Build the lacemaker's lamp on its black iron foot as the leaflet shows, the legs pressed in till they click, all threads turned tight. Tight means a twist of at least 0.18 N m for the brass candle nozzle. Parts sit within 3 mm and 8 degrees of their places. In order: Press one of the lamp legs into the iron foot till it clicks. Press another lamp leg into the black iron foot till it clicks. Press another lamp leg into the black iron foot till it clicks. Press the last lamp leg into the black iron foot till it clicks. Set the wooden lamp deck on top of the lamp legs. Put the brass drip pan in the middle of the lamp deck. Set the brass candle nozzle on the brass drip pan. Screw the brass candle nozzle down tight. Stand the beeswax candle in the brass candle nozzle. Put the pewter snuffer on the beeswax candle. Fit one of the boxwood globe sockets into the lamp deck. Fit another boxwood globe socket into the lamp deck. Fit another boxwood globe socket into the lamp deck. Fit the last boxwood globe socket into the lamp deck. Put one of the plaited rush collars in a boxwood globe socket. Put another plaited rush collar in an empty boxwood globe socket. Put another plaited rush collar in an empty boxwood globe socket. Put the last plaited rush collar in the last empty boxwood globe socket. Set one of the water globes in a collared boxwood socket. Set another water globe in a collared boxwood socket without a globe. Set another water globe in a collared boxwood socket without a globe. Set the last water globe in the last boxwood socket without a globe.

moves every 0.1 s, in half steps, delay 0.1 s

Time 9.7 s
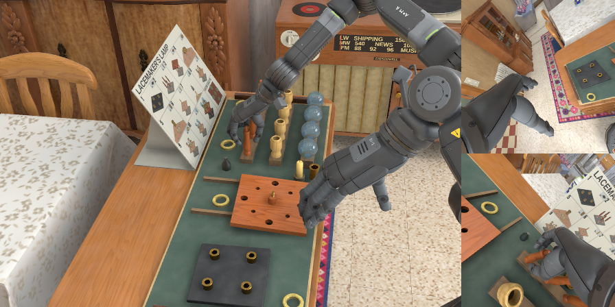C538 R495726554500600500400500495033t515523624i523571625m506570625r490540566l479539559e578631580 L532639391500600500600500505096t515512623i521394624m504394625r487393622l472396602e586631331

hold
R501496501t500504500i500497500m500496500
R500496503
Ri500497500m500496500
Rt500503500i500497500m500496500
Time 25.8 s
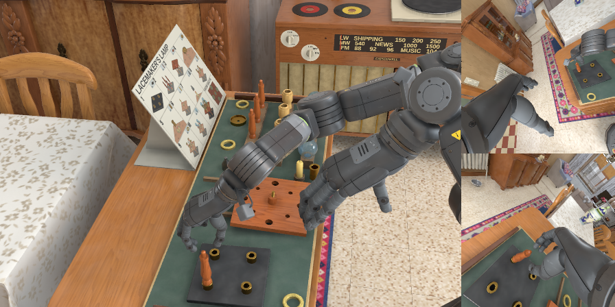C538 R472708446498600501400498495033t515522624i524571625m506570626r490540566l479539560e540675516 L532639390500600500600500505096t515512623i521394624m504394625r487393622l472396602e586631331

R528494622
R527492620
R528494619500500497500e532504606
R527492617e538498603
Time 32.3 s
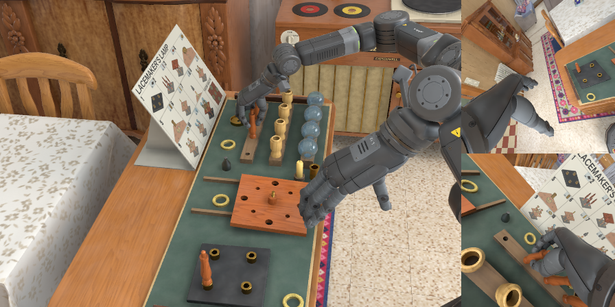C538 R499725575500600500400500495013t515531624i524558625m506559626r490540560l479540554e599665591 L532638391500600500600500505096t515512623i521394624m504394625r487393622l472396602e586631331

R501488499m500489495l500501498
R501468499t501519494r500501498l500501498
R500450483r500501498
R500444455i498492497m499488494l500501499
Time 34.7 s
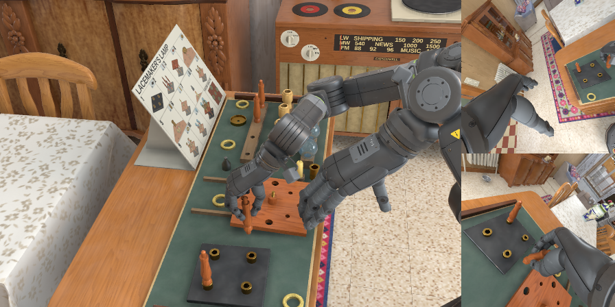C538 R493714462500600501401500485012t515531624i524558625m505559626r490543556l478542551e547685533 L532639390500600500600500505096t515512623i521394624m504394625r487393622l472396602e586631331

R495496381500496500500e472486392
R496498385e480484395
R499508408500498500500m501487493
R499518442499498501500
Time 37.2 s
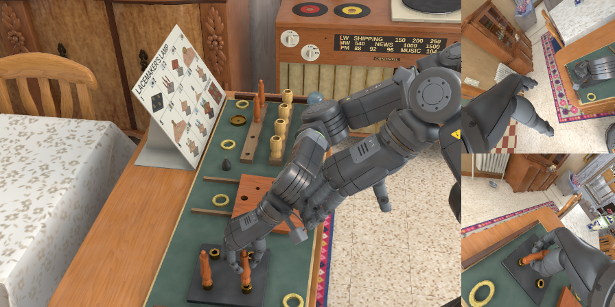C538 R491718433497600504402497482012t515531624i523558625m506559626r490543556l478542551e543684510 L532639390500600500600500505096t515512623i521394624m504394625r487393622l472396602e586631331

R503508503
R503508503
hold
hold
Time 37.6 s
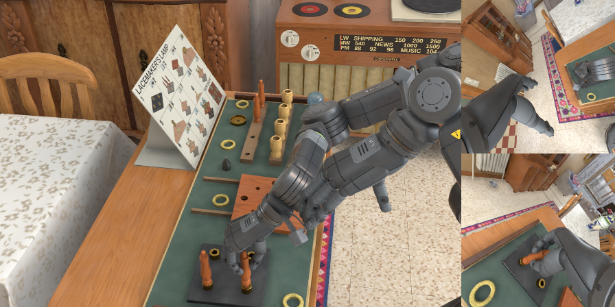C538 R492720433497600504402498482012t515531624i523558625m506559626r490543556l478542551e544685510 L532639390500600500600500505096t515512623i521394624m504394625r487393622l472396602e586631331

R500498503
hold
hold
R501506501t502527490i498490497m499482490
R503516503t503528489i498489496m499481489
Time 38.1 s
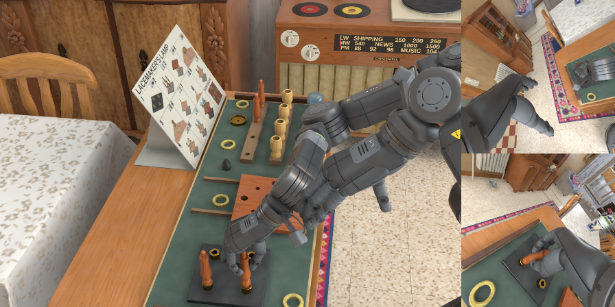C538 R491720433497600504402498482012t515531624i523558625m506559626r490543556l478542551e544685510 L532639390500600500600500505096t515512623i521394624m504394625r487393622l472396602e586631331

R503522503
R503520503t503529488
R503520503
R503526503
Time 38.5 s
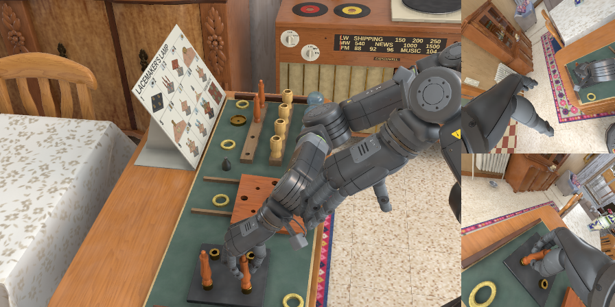C538 R491723433496600503402497482010t515532624i524558625m502557624r490543556l478542551e544686510 L532639390500600500600500505096t515512623i521394624m504394625r487393622l472396602e586631331

R501526504t502527489i498488495
Rt503528488i498486494m503487494
hold
hold
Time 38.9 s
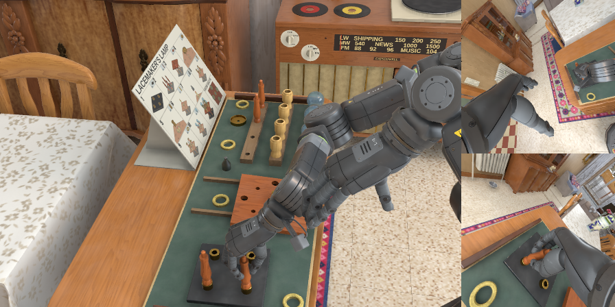C538 R492723433496600503402496482010t516532624i525557625m503557624r490543556l478542551e544686510 L533638391500600500600500505096t515512623i521394624m504394625r487393622l472396602e586631331

R501524501
R501520501
R501512501
R501502501
R500494500
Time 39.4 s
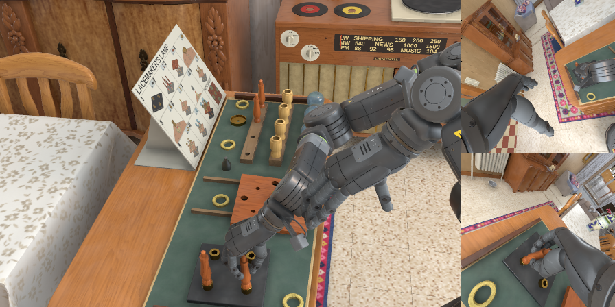C538 R492723433496600504402497483010t517532624i526558625m504558625r490543556l478542551e544686510 L532639390500600500600500505096t515512623i521394624m504394625r487393622l472396602e586631331

R500492500
hold
R503492500
hold
hold
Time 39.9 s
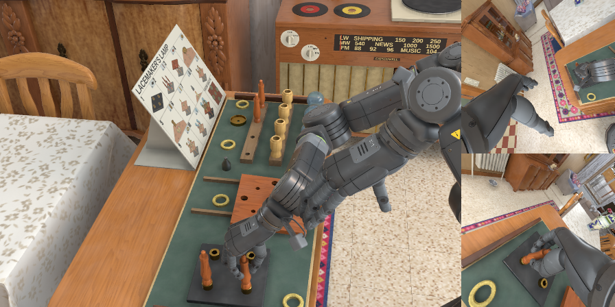C538 R492723433497600504402498483010t517532624i526558625m504558625r490543556l478542551e544686510 L532639390500600500600500505096t515512623i521394624m504394625r487393622l472396602e586631331

Rt501521492i497490496m501489494
Rt500507498i499497499m500496498
Rt500499500i500501500m500501500
Rt500499500i500501500
Rt500499500i500502500m500502500
Rt500499500i500503500m500502500
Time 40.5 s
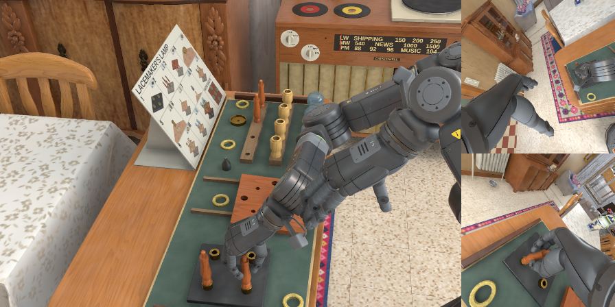C538 R492722433497600504402497482015t517530624i526559625m505560626r490543556l478542551e544686510 L532639390500600500600500505096t515512623i521394624m504394625r487393622l472396602e586631331

R500498503t500495500i500507500m500507500r500499501l500499501
Rt499491500i499510500m501511500r500499502l500500503
Rt499493500m501509500r500498506l500499504
R503498503t499497500i498505500m501505500r500499504l501497504
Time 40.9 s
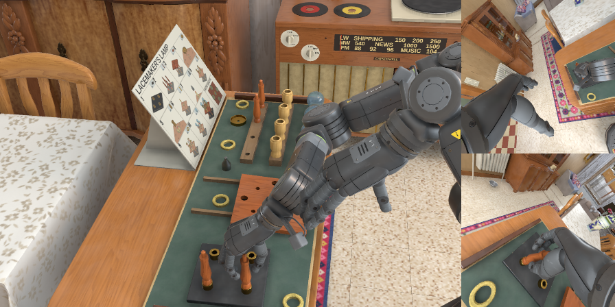C538 R491722433497600504402497482032t516522624i525569625m505570626r490542558l478541554e544686510 L532639390500600500600500505096t515512623i521394624m504394625r487393622l472396602e586631331

Rm501501500r501497504l501498505
Rt499501500r501498503
Rr500499503
Rl501500502
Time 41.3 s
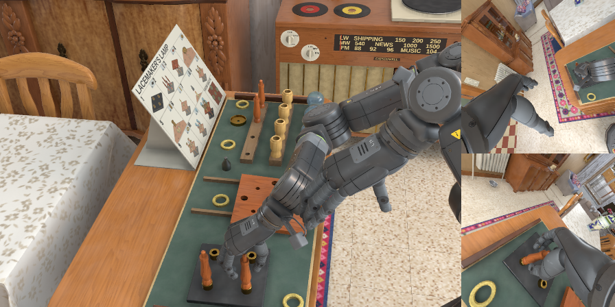C538 R491722433497600504402497482033t515523624i524570625m506571626r490539564l478539558e544686510 L532639390500600500600500505096t515512623i521394624m504394625r487393622l472396602e586631331

R501494501r500500502
R501478501r500501502
R501460507e489478503
R504454533500502500500
R507464564
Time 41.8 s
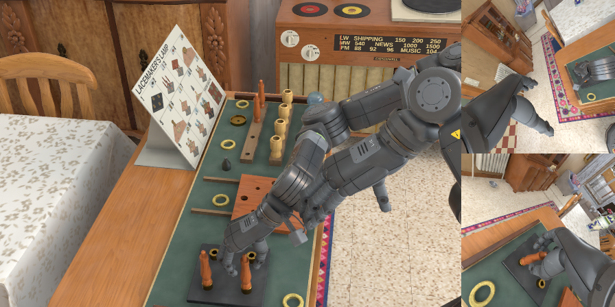C538 R491717433497600504402497482033t515523624i524570625m506571626r490540566l479539560e543683512 L532639390500600500600500505096t515512623i521394624m504394625r487393622l472396602e586631331

R510476595499504499500
R511484616499506499500
R510488626499506499500e521500606
R511488624500506500500e527496606
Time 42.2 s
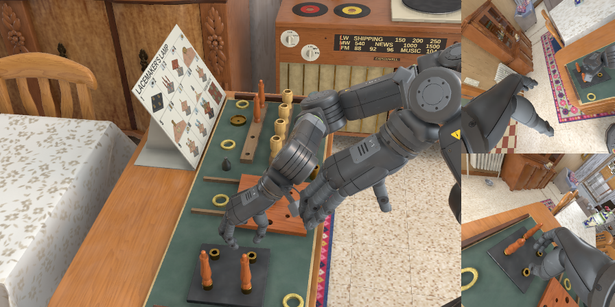C538 R493713452497600503401498486033t515523624i524570625m506571626r490540566l479539560e545684530 L532639390500600500600500505096t515512623i521394624m504394625r487393622l472396602e586631331

R511490624e534494605
R511490624500506497500e541494600
R511488624e548488599
R511488624499506499500e554486596
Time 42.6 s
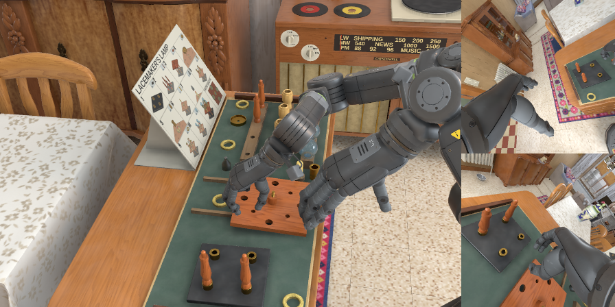C538 R495711476498600503401498489033t515523624i524570625m506571626r490540566l479539560e553682550 L532639390500600500600500505096t515512623i521394624m504394625r487393622l472396602e586631331

R511490624500506500500e559484593
R511490624499506499500e563478589
R511488624499506499500
R511488624499506499500
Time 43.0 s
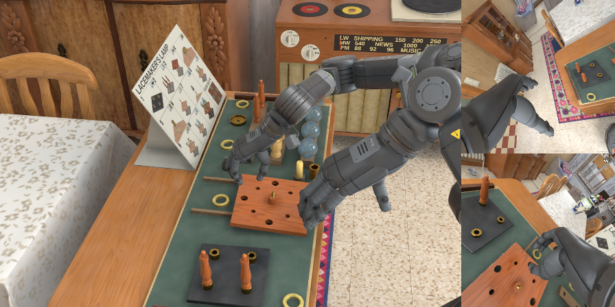C538 R496710500498600502400499493033t515523624i524570625m506571626r490540566l479539560e565679568 L532639391500600500600500505096t515512623i521394624m504394625r487393622l472396602e586631331

R511488624500506500500
R511490624500506500500
R512490623499506499500
R511488624499506499500
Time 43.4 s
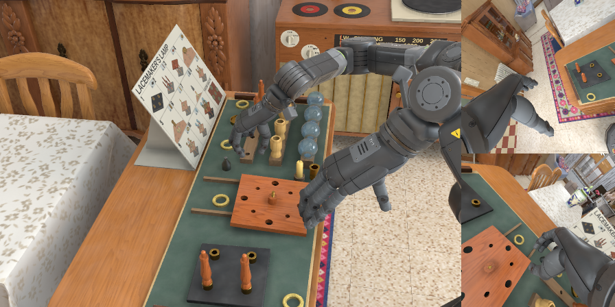C538 R498708524499600502400499497033t515523624i524571625m506571626r490540566l479539560e580672581 L532639391500600500600500505096t515512623i521394624m504394625r487393622l472396602e586631331

R511488622
R510488623500506500500
R511490622500506500500
R511488622500506500500
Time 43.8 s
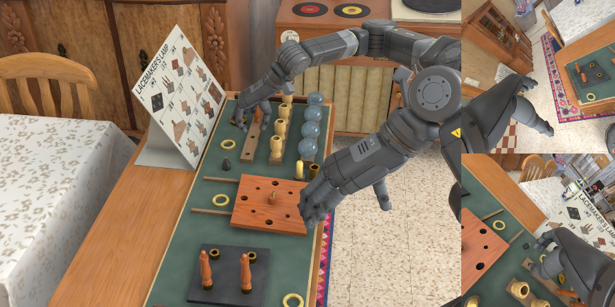C538 R500706549499600501400499501033t515523624i524570625m506571626r490540566l479539560e594664589 L532639391500600500600500505096t515512623i521394624m504394625r487393622l472396602e586631331

R511490622500506500500
R508488622499506499500
R510488623499506499500
R511488622500506500500
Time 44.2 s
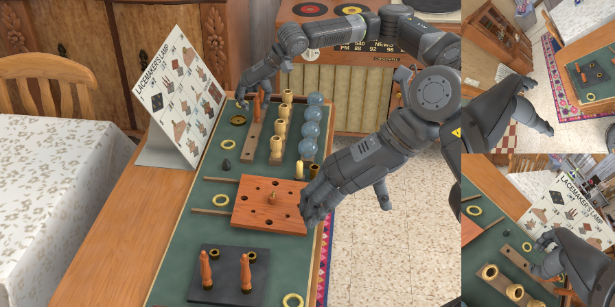C538 R502704573500600500400500504033t515523624i524571625m506571626r490540566l479539560e603658592 L532638391500600500600500505096t515512623i521394624m504394625r487393622l472396602e586631331

R511496613500506500500
R508502602
R506516568500504500500
R503528534
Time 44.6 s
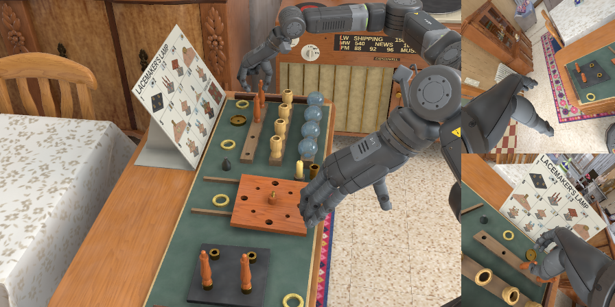C538 R504704594500600500400500508033t515523624i524571625m506571626r490540566l479539560e606656593 L532638391500600500600500505096t515512623i521394624m504394625r487393622l472396602e586631331

R501524507
hold
hold
hold
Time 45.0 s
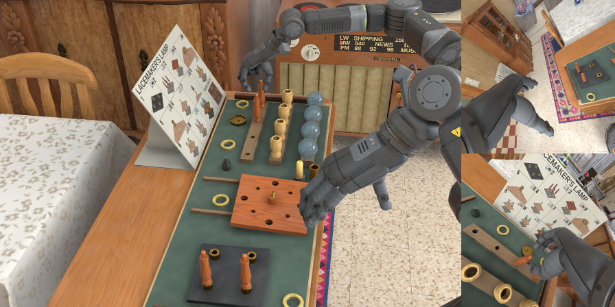C538 R504708597500600500400500508033t515523624i524570625m506571626r490540566l479539560e606656593 L532638391500600500600500505096t515512623i521394624m504394625r487393622l472396602e586631331

hold
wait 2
R499498496
R499498493
hold
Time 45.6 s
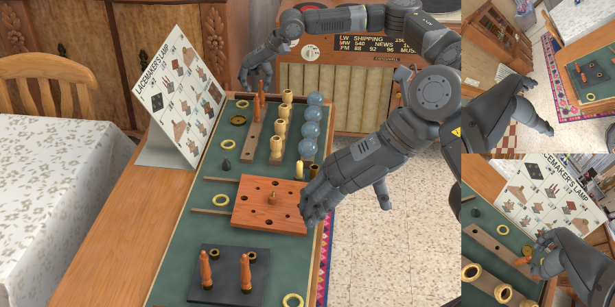C538 R504708596500600500400500509033t515523624i524571625m506571626r490540566l479539560e606656593 L532638391500600500600500505096t515512623i521394624m504394625r487393622l472396602e586631331

hold
hold
R501514499
R501532499
R501548499
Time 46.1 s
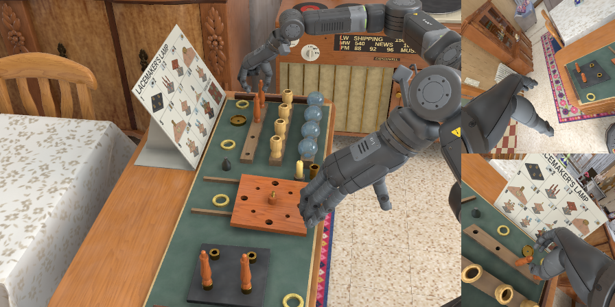C538 R504710596500600500400500509033t515523624i524570625m506571626r490540566l479539560e606657593 L532638391500600500600500505096t515512623i521394624m504394625r487393622l472396602e586631331

R500552497
R500552497
R500546497
R499538499
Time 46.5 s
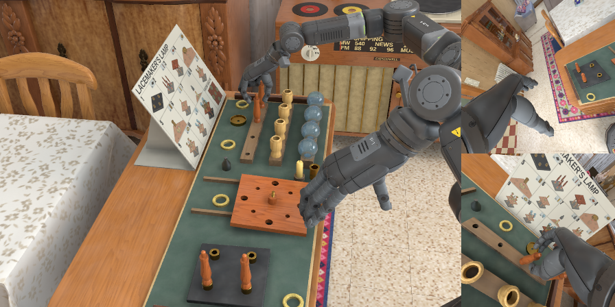C538 R504720596500600500400500509033t515523624i524571625m506571626r490540566l479539560e605659592 L532638391500600500600500505096t515512623i521394624m504394625r487393622l472396602e586631331

R500530500
R500518500
R501506499
hold
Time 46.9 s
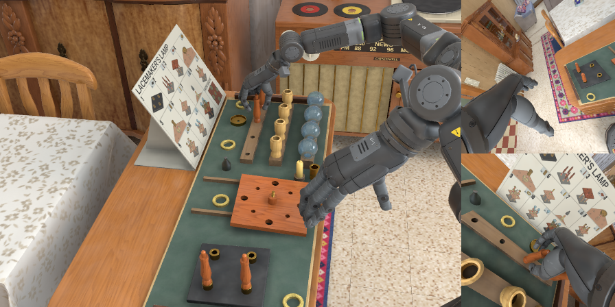C538 R504726596500600500400500509033t515523624i524571625m506571626r490540566l479539560e604661592 L532638391500600500600500505096t515512623i521394624m504394625r487393622l472396602e586631331

R503498497500498500500
hold
hold
R499496499
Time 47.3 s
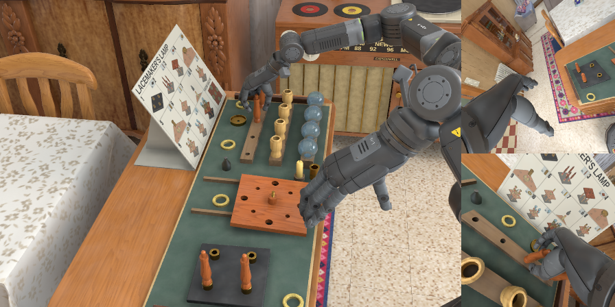C538 R504726596500600500400500508033t515523624i524571625m506571626r490540566l479539560e604660592 L532638391500600500600500505096t515512623i521394624m504394625r487393622l472396602e586631331

hold
hold
Rt500504500i500496500m500494499
hold
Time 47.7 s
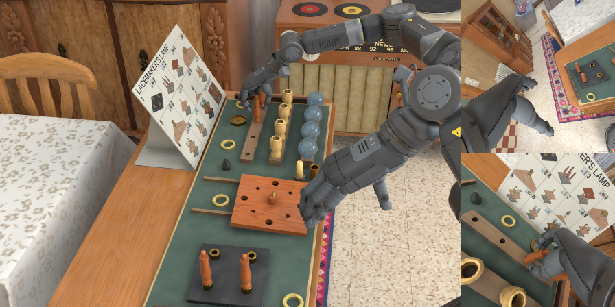C538 R504726596500600500400500508033t515523624i524570625m506571626r490540566l479539560e604661592 L532638391500600500600500505096t515512623i521394624m504394625r487393622l472396602e586631331

Rt500504500m500495500
Rt500504500i500496500m500496500
Ri500496500m500496500
Rt500503500m500495500
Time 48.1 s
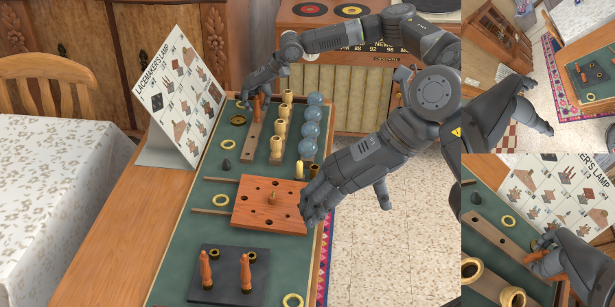C538 R504726596500600500400500508022t515528624i524565625m506564625r490540566l479539560e604661592 L532638391500600500600500505096t515512623i521394624m504394625r487393622l472396602e586631331

Rt500504500i500496500m500496500
Ri500496500m500496500
Rt500499500i500496500m500501500
Ri500496500m500501500
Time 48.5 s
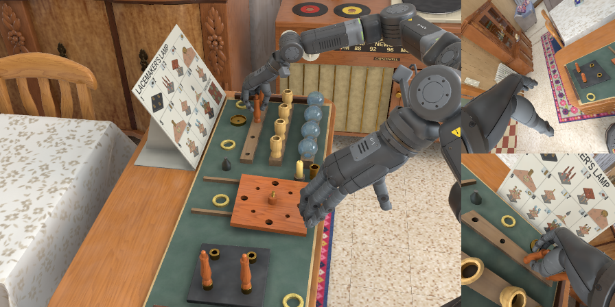C538 R504726596500600500400500508016t515530625i524561625m506560626r490540566l479539560e604661592 L532638391500600500600500505096t515512623i521394624m504394625r487393622l472396602e586631331

Rt500508498i499498499m500496498l500500499
Rt501517495i499495498m500492497r500500497l500500497
Rt501514497i499497499m500494498
Rt501514496i499495498m500493497r500500497
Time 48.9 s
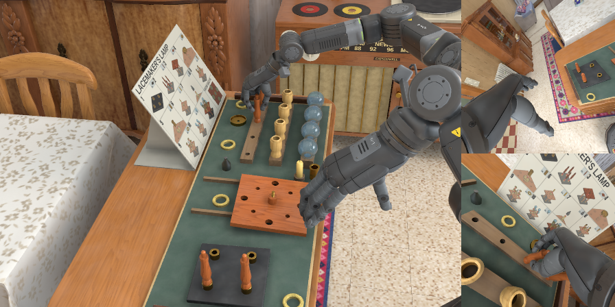C538 R504726596500600500400500508014t515531624i524560625m506560625r490540564l479539558e604661592 L532638391500600500600500505096t515512623i521394624m504394625r487393622l472396602e586631331

Rt501514496i499494498m499492497r500500497l501501497
hold
Rr500500497
Rr500500497l500500498
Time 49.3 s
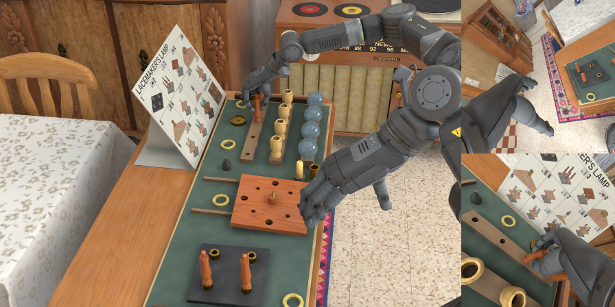C538 R504726596500600500400500508013t515532624i524560625m506560625r490540561l479540555e604661592 L532638391500600500600500505096t515512623i521394624m504394625r487393622l472396602e586631331

hold
R501496499r500501497l500500498
R500478497
R500458492
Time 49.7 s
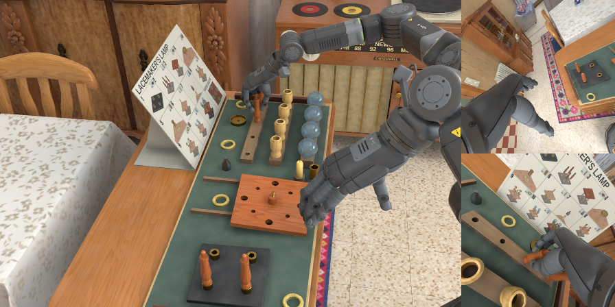C538 R504725596500600500400500508013t515532624i524560625m506560625r491540558l479540553e604660592 L532638391500600500600500505096t515512623i521394624m504394625r487393622l472396602e586631331

R494444469r499501499l500501499
R490448442
R482464411
R475484390r500502499l500501499e470514493
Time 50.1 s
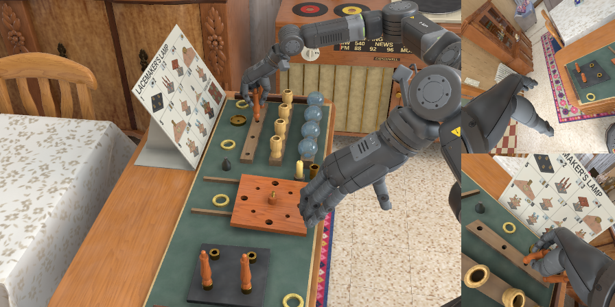C538 R502716589500600500400500508013t515532624i524560625m506560625r490541556l478541552e603659592 L532638391500600500600500505096t515512623i521394624m504394625r487393622l472396602e586631331

R472494378t501516495i499493498m500491496
R473496377t501518494i498492497m500490495
R475496375t502520493i498491497m500489495
R475496375
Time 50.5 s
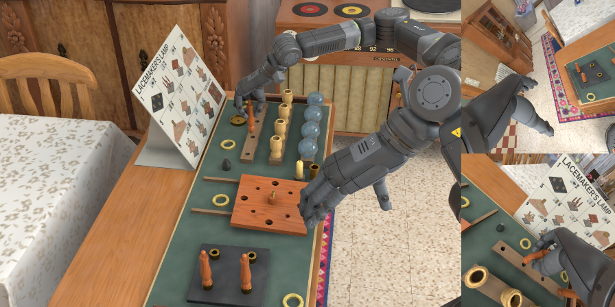C538 R497715566500600500400500508013t515532624i524560625m506560625r490543556l478542551e595665589 L532639391500600500600500505096t515512623i521394624m504394625r487393622l472396602e586631331

R475496378501500501500
R475496378
R473496377t501516495i499493498m500490496
R473496377t501514496i499494498m500491496
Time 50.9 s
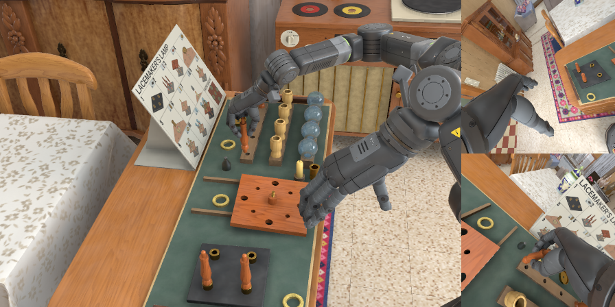C538 R492715542499600501400499508013t515532624i523560625m506560625r490543556l478542551e581673582 L532639391500600500600500505096t515512623i521394624m504394625r487393622l472396602e586631331

R475496378t501513496m499492496
R476498377e424526435
R475498378e424518429
R475496378
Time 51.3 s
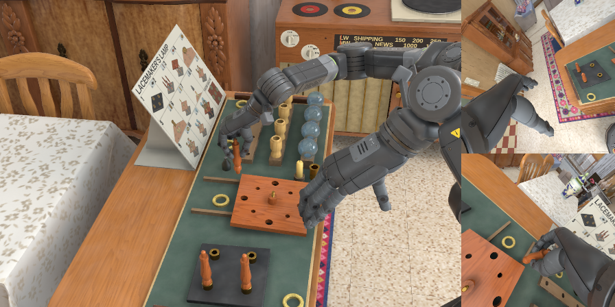C538 R487715519500600501400500508013t515532624i524560625m506560625r490543556l478542551e566679569 L532639391500600500600500505096t515512623i521394624m504394625r487393622l472396602e586631331

R475494378
R478496378500500503500
R476496380
R476496380
